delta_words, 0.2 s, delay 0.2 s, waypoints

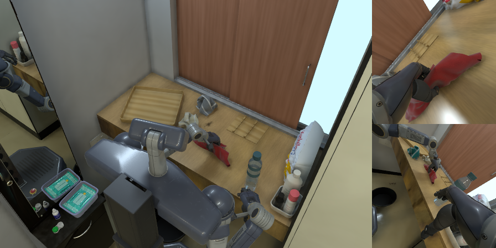R 232 1303 758, -3 98 21, -11 -21 97, 96, tips 15 -12 123, 21 105 125, 4 106 125, -13 107 122, -28 104 102. L 129 1422 1185, 1 100 1, -82 1 -57, 10, tips 16 -39 122, 21 -64 124, 4 -65 124, -12 -68 121, -28 -65 109. Base. Camera 2235, -1 72 70, 100 1 0

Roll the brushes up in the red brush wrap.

R right 0 tipaway 0t500500500i500501500m500500500r500500500l500500500 L up 6 tipaway 0 close 10t501493498i500506499m500502500r500503500l500504500 B500500501
